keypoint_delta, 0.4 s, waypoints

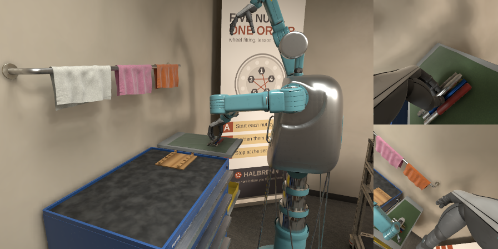R 297 -157 1382, 0 100 0, -89 0 46, 96, tips 15 -12 123, 21 106 124, 4 106 125. L 171 448 1418, 0 100 0, 90 0 -44, 9, tips 16 -34 124, 21 -58 125, 4 -58 126. Base. Camera 1439, 0 24 97, 100 1 0

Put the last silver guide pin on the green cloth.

R500500500 L500499500504501498496501502t500502500i500497500m500498500 B500500500
